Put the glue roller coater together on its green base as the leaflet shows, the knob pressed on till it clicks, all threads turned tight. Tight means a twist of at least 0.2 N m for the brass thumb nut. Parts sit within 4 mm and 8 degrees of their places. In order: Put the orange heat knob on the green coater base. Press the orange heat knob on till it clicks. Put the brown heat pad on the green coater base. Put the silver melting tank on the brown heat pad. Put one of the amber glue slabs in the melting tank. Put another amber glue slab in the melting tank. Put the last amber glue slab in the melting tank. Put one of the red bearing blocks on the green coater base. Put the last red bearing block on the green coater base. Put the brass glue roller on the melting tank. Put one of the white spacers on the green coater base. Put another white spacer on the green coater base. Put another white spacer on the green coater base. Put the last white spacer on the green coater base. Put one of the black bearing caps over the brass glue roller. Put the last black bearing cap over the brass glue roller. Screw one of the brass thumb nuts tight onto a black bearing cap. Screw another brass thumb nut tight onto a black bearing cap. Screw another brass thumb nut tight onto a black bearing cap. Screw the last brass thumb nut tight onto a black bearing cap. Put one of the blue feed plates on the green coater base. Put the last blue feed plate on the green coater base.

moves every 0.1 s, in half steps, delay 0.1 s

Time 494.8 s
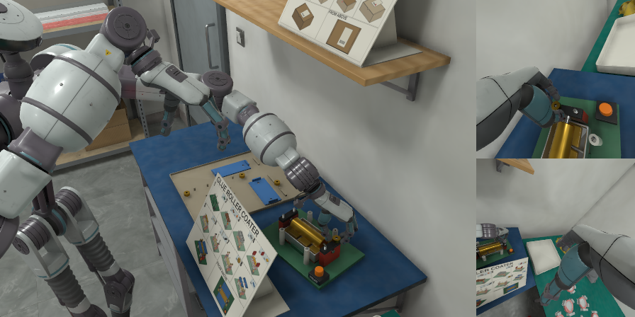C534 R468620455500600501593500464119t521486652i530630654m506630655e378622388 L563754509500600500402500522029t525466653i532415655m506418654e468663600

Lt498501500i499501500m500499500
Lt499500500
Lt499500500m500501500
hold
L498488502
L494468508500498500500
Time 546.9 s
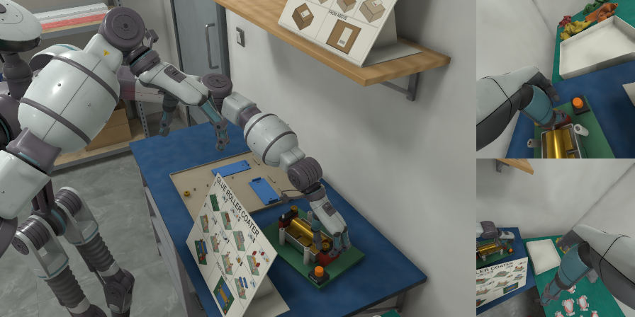C534 R468620454500600501593500463119t521486652i530630654m506630655e378622387 L556753498499600500429499570029t533469654i530420654m506421654e468665599

L464508524t494495499e494494548
L438504484500500500500t498499500e496490532
L434502454t499500500m500508498e500494500
L447502430i501511498e506502468
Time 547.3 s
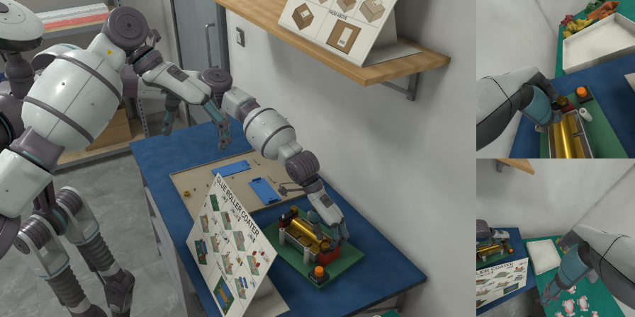C534 R469620455500600501593500464119t521486652i530630654m506630655e378622388 L554753505501600499428501570031t520464653i529410656m506416656e467663609

L486500442t501500500i501511498e506504452
L530504474i500502500m501509497e506510452
L562496516m500501499e502506472
L562504552i500498500m500499500e498508500
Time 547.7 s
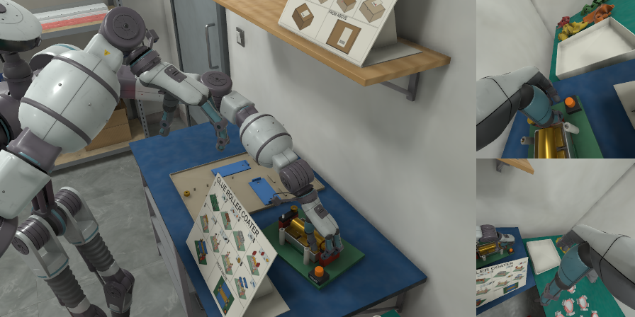C534 R468620455500600501593500464119t521486652i530630654m506630655e378622388 L551754494500600500428500570023t521465653i530421654m506421654e468664600

L540504568i500499500m500498501e496504530
L508502566i500499500e494496552
L464500524t495495499
L436502484t499499500
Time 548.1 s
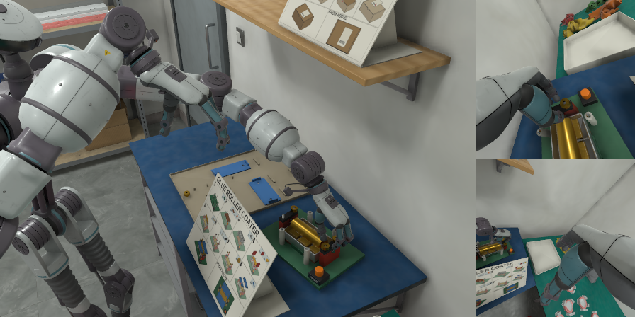C534 R468620455500600501593500464119t521486652i530630654m506630655e378622388 L558754505500600499428500570028t522466653i530420654m506416656e467664605

L434504452m500508498
L449506430i501511498m500505498
L486504442i500510498e508502452
L530502474i500502500m501510497
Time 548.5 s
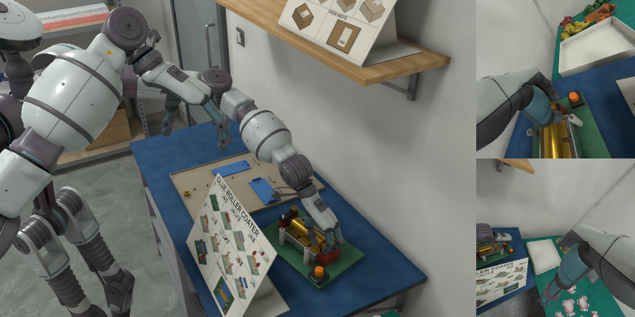C534 R469620455500600501593500464119t521486652i530630654m506630655e378622388 L549754498501600499428501569029t521465653i530418655m505413656e467664606

L560496516m500501500
L560504554i500498501
L538506568i500499500
L508504566t490495499m500499500e494492550
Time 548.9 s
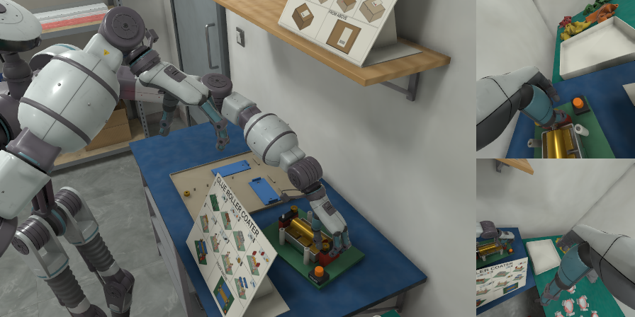C534 R468620454500600501593500464119t521486652i530630654m506630655e378622387 L556753498499600499429500570029t533469654i530420655m506420654e467665600

L468502526t493495499e496484548
L436504486t498499499
L438506458t499500500m500507498
L458506440i501511499m500506499
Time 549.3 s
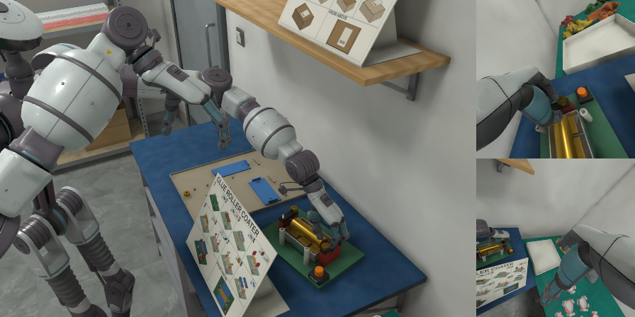C534 R469620455500600501593500464119t521486652i530630654m506630655e378622388 L554753505501600499428501569032t520464653i528409656m506415655e467663609

L490502458500494502500t501500500i501514498m501503500
L508502486500482502500i501511498
L522502516502478502500i500502499m502504498
L514500514500486500500i500497500e500492500
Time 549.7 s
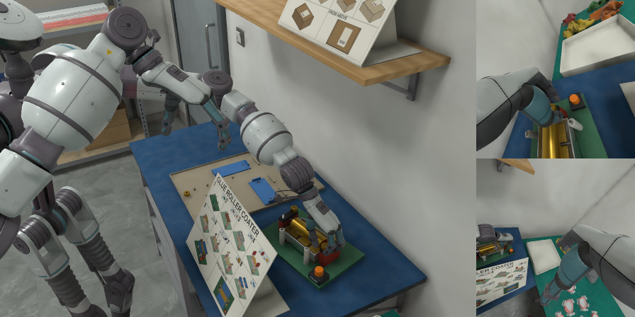C534 R468620455500600501593500464119t521486652i530630654m506630655e378622388 L552754499500600500423500564024t521465653i530422654m506418655e467664604

hold
Lm499499500
Lm499499501
hold
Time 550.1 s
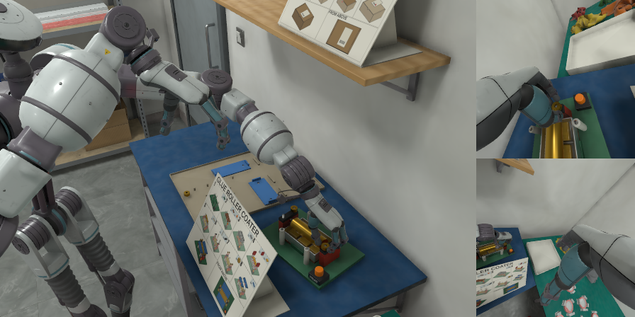C534 R468620455500600501593500464119t521486652i530630654m506630655e378622388 L554754501500600500419500559024t521464653i530420654m506420654e467663604

hold
L498500498
hold
hold
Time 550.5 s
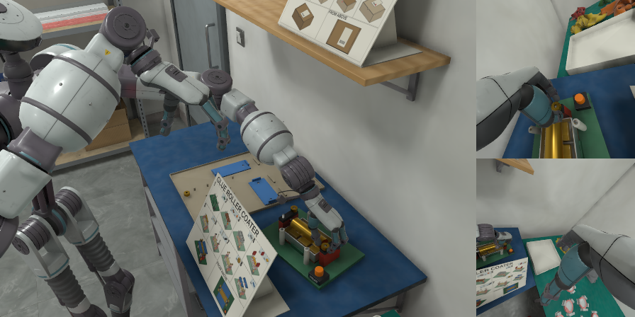C534 R468620455500600501593500464119t521486652i530630654m506630655e378622388 L553754500500600500419500559025t521464653i530419654m506420655e467663604

L500502500
hold
Lt500499500m500502500
Lt500496500i500504500m500505500
Lm500505500
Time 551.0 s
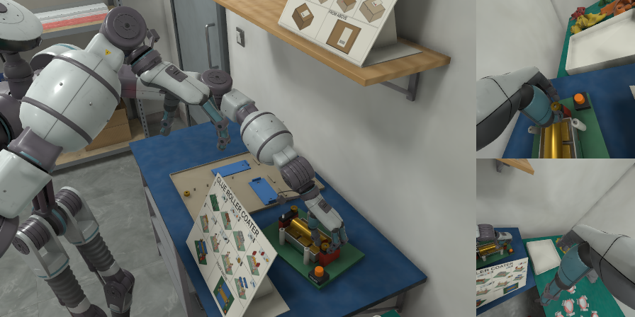C534 R468620455500600501593500464119t521486652i530630654m506630655e378622388 L553754500500600500419500559023t521464653i530419654m506421655e467663604

Lt500496500i500504500m500505500
Lt499500500i499500500m500501499
Lt501487497i499507498m500504498
Lt503474491i499516494m501508496
Lt504466486i500522492m501512495
Lt503471488i500519493
Lt502476491i499517494m500510496
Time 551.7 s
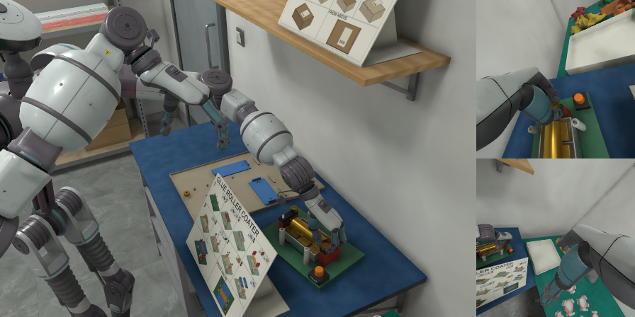C534 R468620455500600501593500464119t521486652i530630654m506630655e378622388 L553754500500600500419500559014t522458653i530424654m506425654e467663604

Lt502473489i499519493m501511496
Lt503469487i499521492
Lt502475491i499517494m501509497
L500500500500502500500t502472490i499518494m500510496
L500500500500510500500t502469487i499521492m500511495
L500500500500520500500t502470488i499520492
L502500500500530500500t502469487i499521492
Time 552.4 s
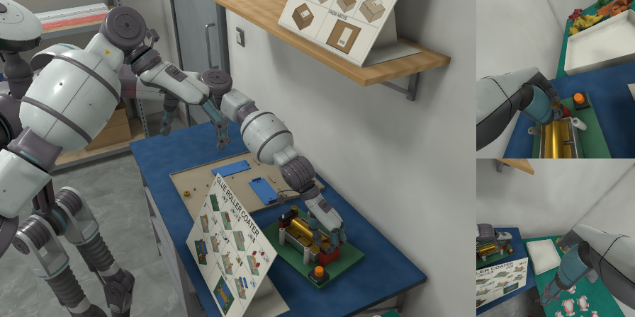C534 R468620455500600501593500464119t521486652i530630654m506630655e378622388 L553754500500600500422500563013t523459653i530424654m505426654e467663604

L502500502500536500500t502467486i499522491
L500500502500538500500t500467486
L500500500500540500500
L500500500500540500500
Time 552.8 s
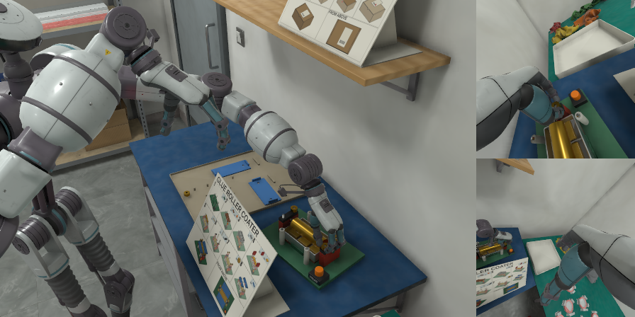C534 R468620455500600501593500464119t521486652i530630654m506630655e378622388 L553754501500600500441500581013t527458653i530423654m505427654e467666604

L500500500500540500500t496468487i500524491
L500500500500540500500
L500500500500540500500t493468486
L500500500500530500500
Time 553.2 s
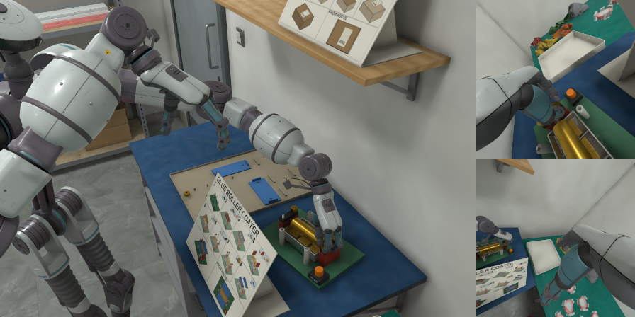C534 R468620455500600501593500464119t521486652i530630654m506630655e378622388 L553754501500600499467501594012t529457653i531423654m505428654e466671599

L504500500502518500500
L504500502502514500500t492470487i498519492m502510496
L504500502500512500500
L506500500500512500500t490470487i498520492
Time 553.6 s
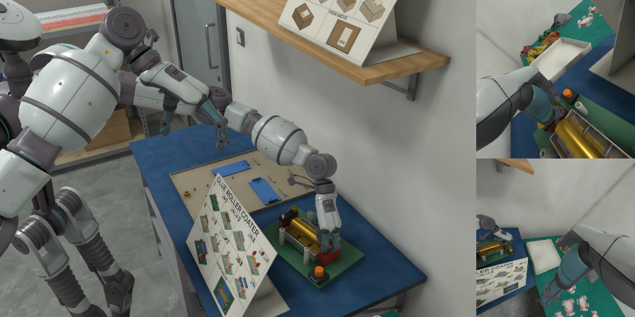C534 R468620455500600501593500464119t521486652i530630654m506630655e378622388 L553754501500600499480501598010t528457652i531426654m505427654e466674594

L504500500502512500500
L504500502502508498500
hold
Lt488470487m502511495
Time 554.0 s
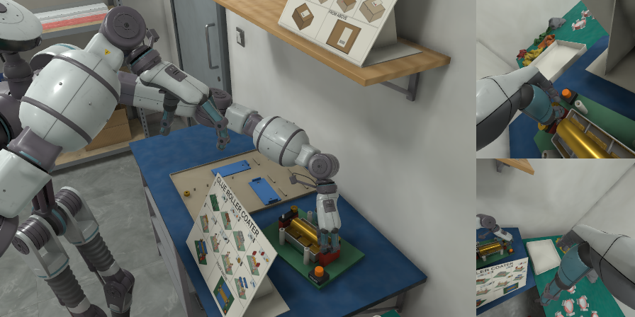C534 R468620455500600501593500464119t521486652i530630654m506630655e378622388 L553754501500600499486501599010t528457652i531426654m505427654e466674592

hold
L500500500500500500500
Lt487470486
hold
hold
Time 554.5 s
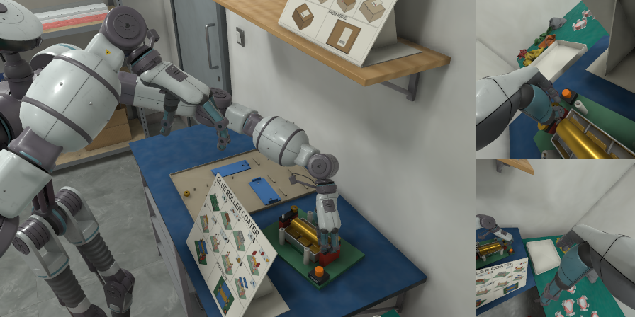C534 R468620455500600501593500464119t521486652i530630654m506630655e378622388 L553754501500600499485501599011t528457652i531426654m505426654e465674593

L500500500500500500500t486470486
hold
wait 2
Lt489471487i499518492
Lt493486496i499509497m501506498
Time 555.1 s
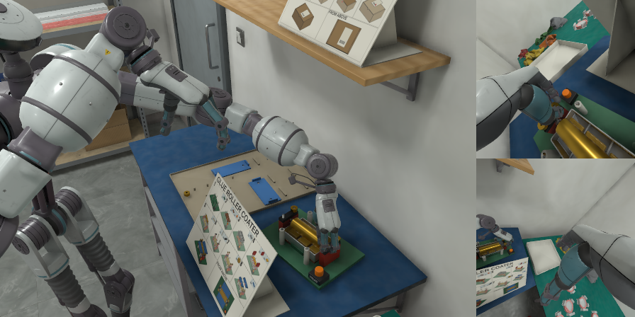C534 R468620455500600501593500464119t521486652i530630654m506630655e378622388 L553754501500600499484501599011t527457652i531426654m505426654e465674593

Lt499500500i499500500m500501500
Lt500501500i500499500m500499500
hold
Lt498500500i500499500m500499500
Lt498501500m500498500
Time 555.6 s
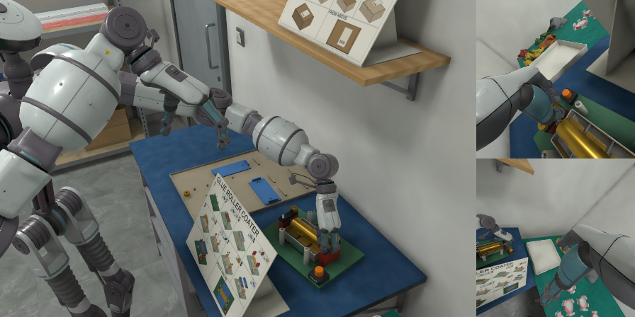C534 R468620455500600501593500464119t521486652i530630654m506630655e378622388 L553754501500600499485501599015t529459653i531424654m505424655e465674593

Lt497505500i500495500m500494500
Lt495510500i499489500m501489499
Lt494510500
Lt496505500i499496500m501496500
Li500501500
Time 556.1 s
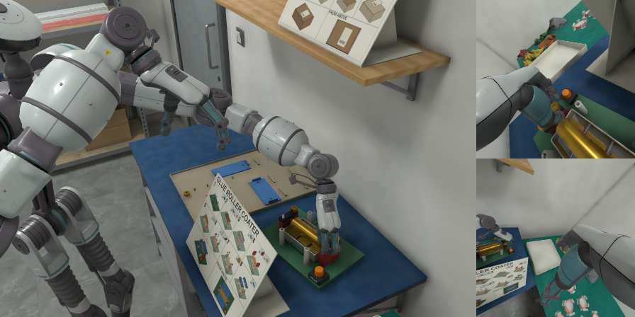C534 R468620455500600501593500464119t521486652i530630654m506630655e378622388 L553754501500600499485501599034t524468653i530414654m506414654e465674593

Lm500501500
Lm500501500
hold
L502492500
L504482500502502500500
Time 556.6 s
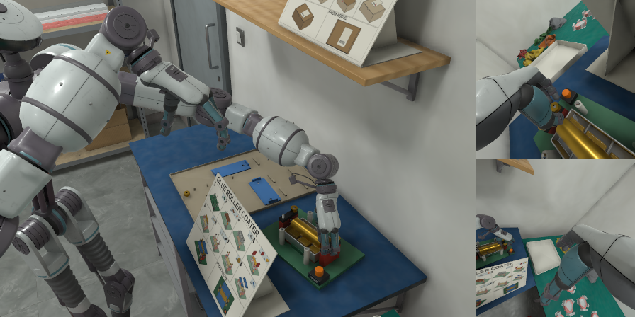C534 R468620455500600501593500464119t521486652i530630654m506630655e378622388 L553754501500600499485501599035t522470653i530415654m506414654e465674593

L506472502
L502466500
L500474500
L500488500
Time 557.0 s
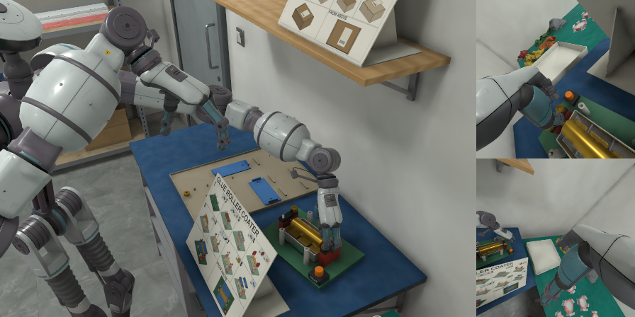C534 R468620455500600501593500464119t521486652i530630654m506630655e378622388 L554748501500600500486500599034t522470653i530415654m506414654e466672593

hold
hold
hold
hold
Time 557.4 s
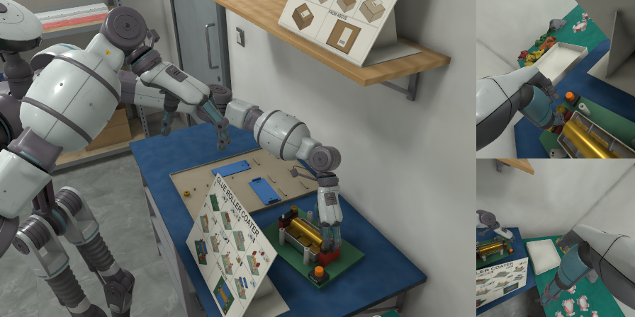C534 R468620455500600501593500464119t521486652i530630654m506630655e378622388 L554747501500600500486500599034t522470653i530415654m506414654e466671594

hold
L500498502
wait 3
Li500499500
Lt500505501i499492502m500506497
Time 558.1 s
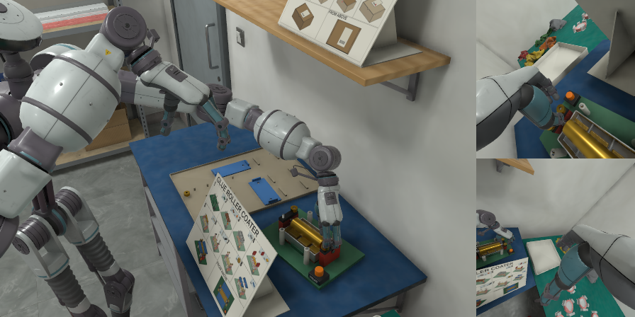C534 R468620455500600501593500464119t521486652i530630654m506630655e378622388 L554747501500600500486500599034t522470653i530415654m506414654e466671594

Lt499519503i496477503m501521482
Lt500531502i494469501m502529460
Lt500533498i493471497m502522448
Lt500525496i495479496m502509465
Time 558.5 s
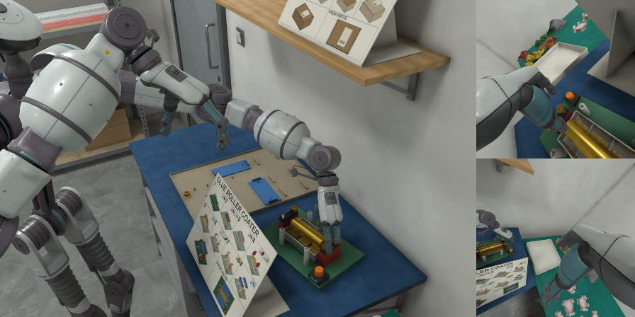C534 R468620455500600501593500464119t521486652i530630654m506630655e378622388 L554747501500600500486500599060t521495656i525386657m507442622e466671594

Lm501500482
Lm500500494
Lm500500496
Li500499500
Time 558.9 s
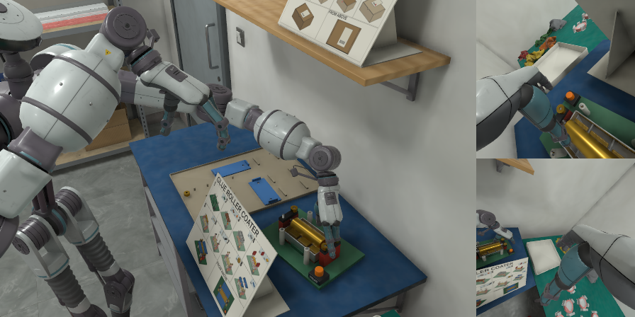C534 R468620455500600501593500464119t521486652i530630654m506630655e378622388 L554747501500600500486500599084t521513652i522371653m509446594e466671594

hold
hold
L482500516t500494502i500502501
L460500534500498500500t500490501i500504501
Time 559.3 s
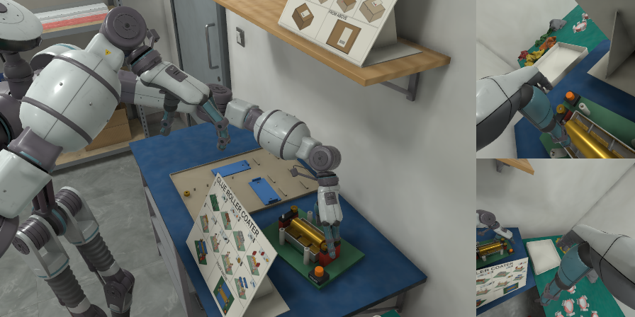C534 R468620455500600501593500464119t521486652i530630654m506630655e378622388 L553747501500600500486500599084t521513652i522371653m509446593e466671594

L438498558500496500500t500488501i500507502e485490616
L419496569498496500500t500489500i500509501e477484632
L409496579498494500500t500490500i500510501e465484636
L403500581500492502500t500490500i500510500e457484632
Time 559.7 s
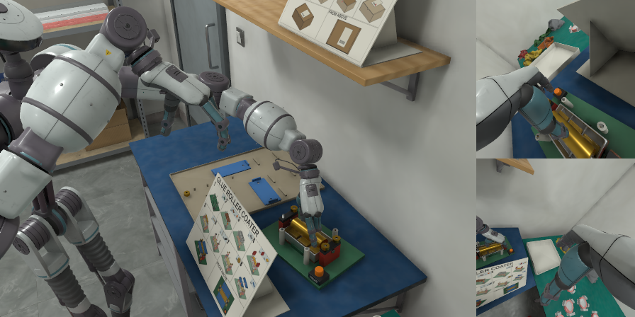C534 R468620455500600501593500464119t521486652i530630654m506630655e378622387 L539747514501600500483500599065t521498653i522381655m509446593e463669616

L401500581500492502500t500489500i500510500e453480624
L401502579500492502500t500489500i500510500e449480616
L403500579498492502500t500490500i500510500e445476610
L403500581498492504500t500491500i500510500e439476602
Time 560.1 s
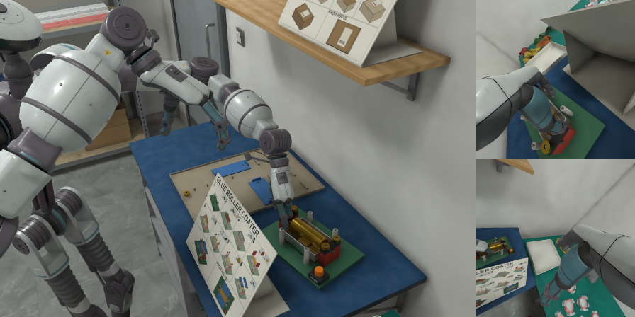C534 R468620455500600501593500464119t521486652i530630654m506630655e378622388 L518747531502600500477500597045t521485653i522394655m509446593e453665643

L403500583500492504500t500492500i500510500e435474596
L405498581500492502500t500492500i500510500e431472592
L401502581500492502500t500498500i500506500e427472587
L403502581500490502500t500498500i500506500e423470583
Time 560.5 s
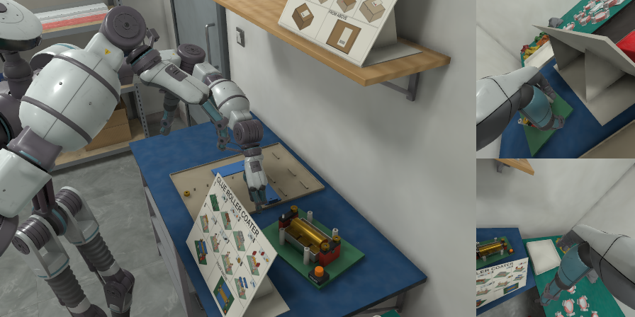C534 R468620455500600501593500464119t521486652i530630654m506630655e378622388 L497747548501600500471500596028t521475654i522407655m509446593e439659665

L407498579500490502500t500499499i500505499e419464579
L405500579500492502500t501489498i502514498m500500498
L405498579500492502500t500498500i500501500m500500501
L403500581500492502500t500496500i500503500m500499500
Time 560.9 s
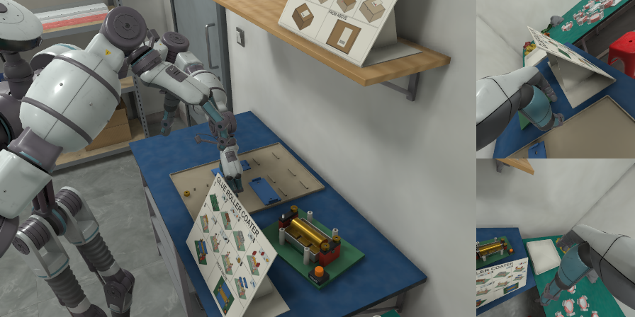C534 R468620455500600501593500464119t521486652i530630654m506630655e378622388 L476747566501600500464501593017t522469652i523418654m509446592e421652682

L403502581500492502500t499503501i499494501m500500501
L405502579500492502500t500502500
L407502577502492502500
L409502577502492502500
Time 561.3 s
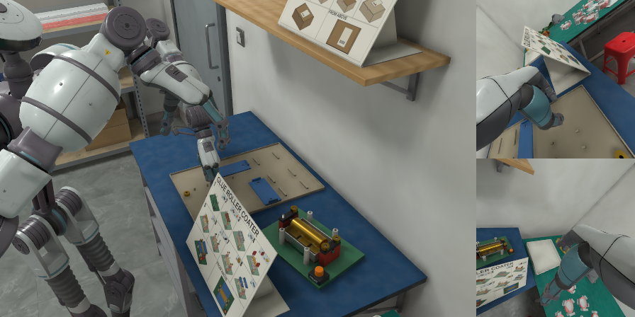C534 R468620455500600501593500464119t521486652i530630654m506630655e378622388 L455747583501600499458501591022t521471653i522412655m509446593e400641695

L415512571500494502500e416450527
L426522561500496502500e432462520
L442534548e456480512
L456542536500498502500e478490506
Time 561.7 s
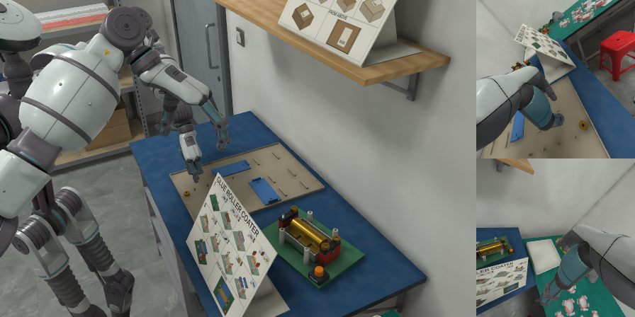C534 R468620455500600501593500464119t521486652i530630654m506630655e378622388 L437750598501600500454500589023t521472653i522412655m509446593e382630701

L474544522
L486540512
L496532504
L496526502
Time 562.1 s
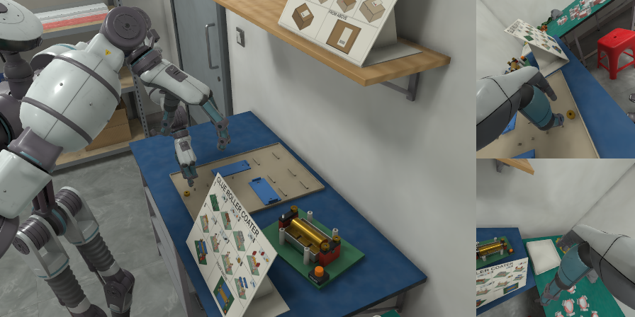C534 R468620455500600501593500464119t521486652i530630654m506630655e378622388 L432759602500600500453500589023t521472653i522412655m509446593e380630702

L498516500
hold
hold
hold
L498508502
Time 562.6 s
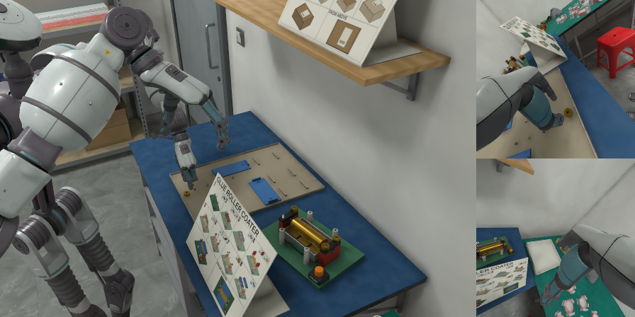C534 R468620455500600501593500464119t521486652i530630654m506630655e378622388 L432762602500600500454500589023t521472653i522412655m509446593e382632701

L494514502
L492518502
L492520502
L492528502
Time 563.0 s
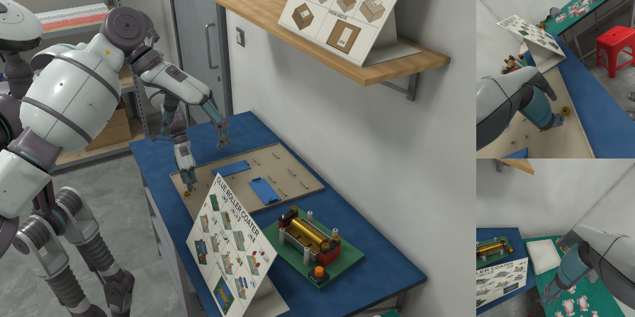C534 R468620455500600501593500464119t521486652i530630654m506630655e378622388 L430765603500600500453500589023t521472653i522412655m509446593e382633701

L490538502
L494540502
L498536500
L500522498
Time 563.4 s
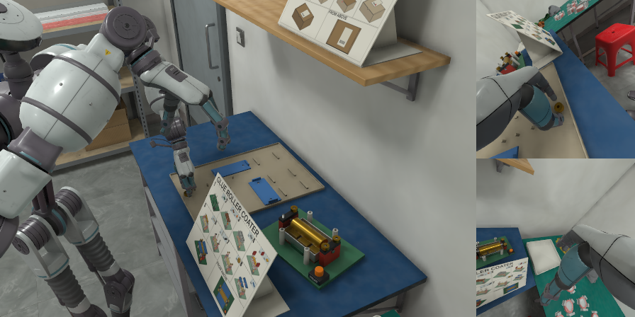C534 R468620455500600501593500464119t521486652i530630654m506630655e378622388 L429773603500600500454500589023t521472653i522412655m509446593e385638701

hold
hold
hold
Lt500499501i500503500
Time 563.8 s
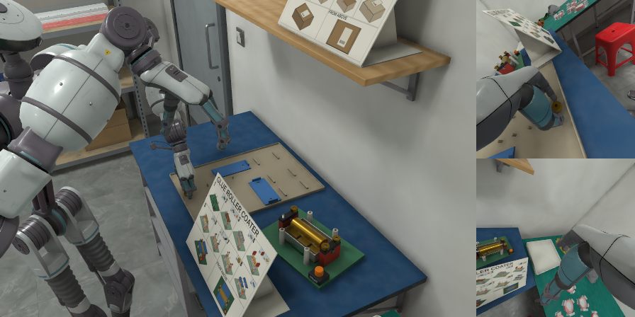C534 R468620455500600501593500464119t521486652i530630654m506630655e378622388 L429775603500600500454500589023t521472653i522412655m509446593e386640700

L500500500t500495501i501507500
Lt500492500i501510500
Lt500489500i501507500
Lt500494500i501507500
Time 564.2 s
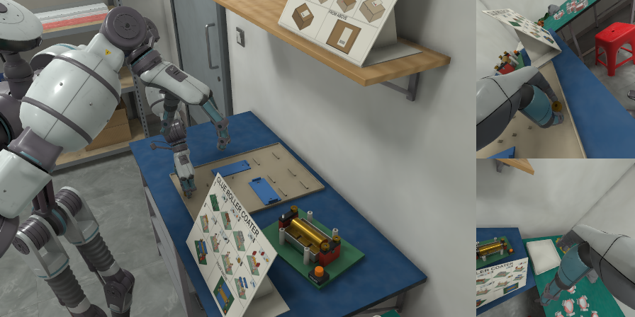C534 R468620455500600501593500464119t521486652i530630654m506630655e378622388 L429775603500600500454500589014t521467654i523419655m509446593e386640700

Lt500495500i500501500
Lt500497499i500504499
Lt500494498i501508498m500500497
Lt501491497i502511497m500501496
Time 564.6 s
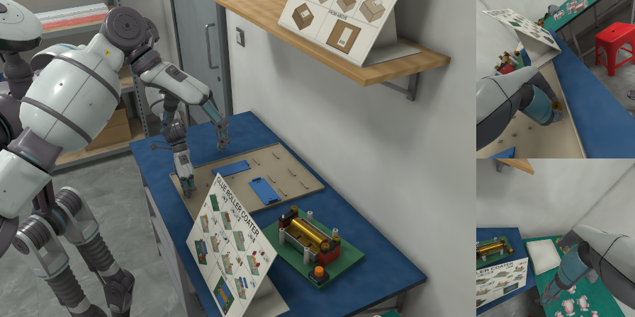C534 R468620455500600501593500464119t521486652i530630654m506630655e378622388 L429775603500600500454500589009t521463654i523421655m509446593e386640700

Lm500500496
Lt501490498i502512497m500500496
Lm500500496
Lm500500496
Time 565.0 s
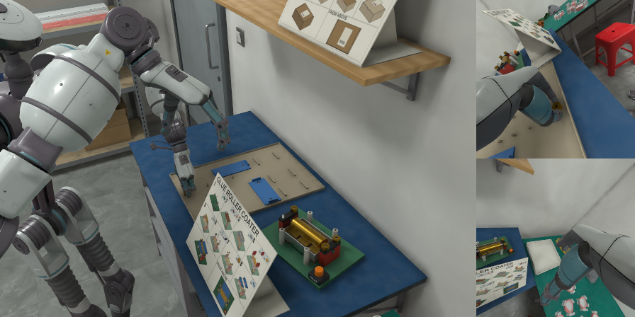C534 R468620455500600501593500464119t521486652i530630654m506630655e378622388 L429775603500600500454500589008t522462653i524423655m509446587e386640700

hold
Li501510497m500500496
L500496500
L500474500m500500496
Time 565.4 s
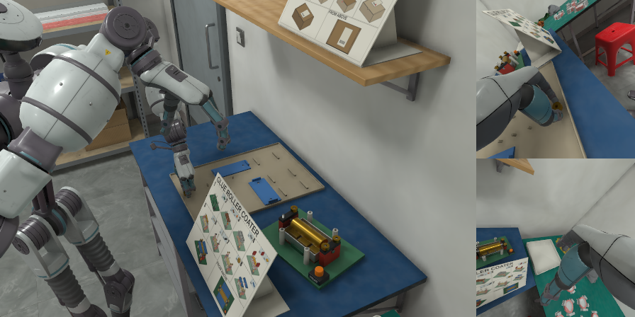C534 R468620455500600501593500464119t521486652i530630654m506630655e378622388 L429775603500600500454500589008t521463654i523423655m509446582e386640700

L500446500
L498424500m500499498
L500412500e458444508
L504406496
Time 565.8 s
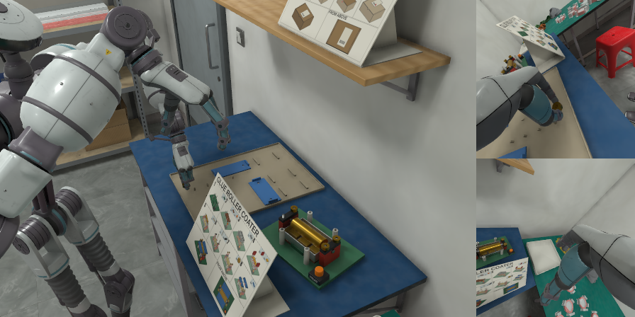C534 R468620455500600501593500464119t521486652i530630654m506630655e378622388 L429762603500600500453500589008t522463654i523423655m509445579e381633701

L514406490
L534424476502500500500
L560446458502498500500
L586472443500496500500
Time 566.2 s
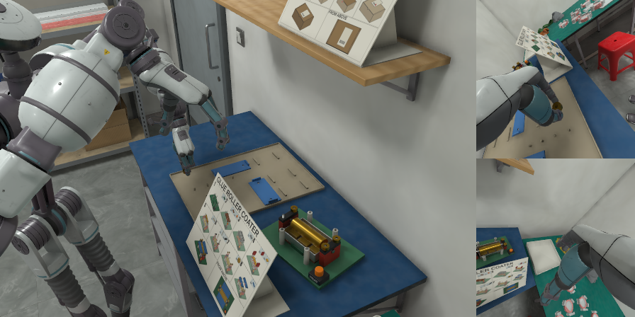C534 R468620455500600501593500464119t521486652i530630654m506630655e378622388 L434744599500600501453499588008t522463654i523423655m509445579e375622702

L602490433498494500500
L611498427500494500500
L613500427500494498500
L611500425500492498500
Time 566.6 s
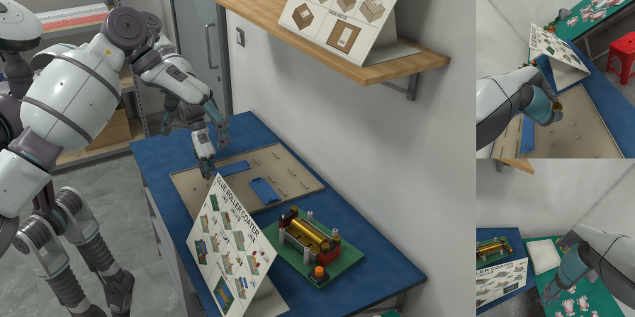C534 R468620455500600501593500464119t521486652i530630654m506630655e378622388 L456741585499600501450499587008t522463654i523423655m509445579e393634698

L609500425500492498500
L611500427500492498500e592556445
L613500427500492498500e592546439
L613500427500492496500e589542433
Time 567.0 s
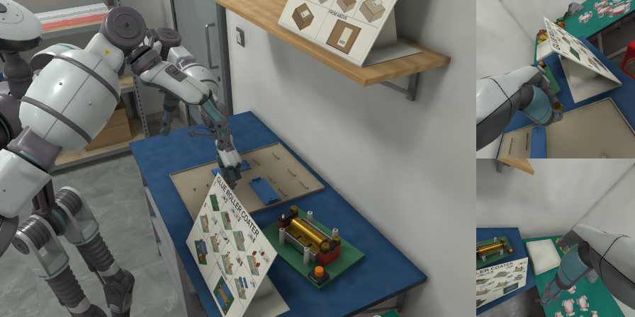C534 R468620455500600501593500464119t521486652i530630654m506630655e378622388 L480741569499600500445499584008t522463654i523423655m509445579e413648688

L611502427500492496500e585540427
L609500427500494496500
L605502431500494498500
L594502439500494498500
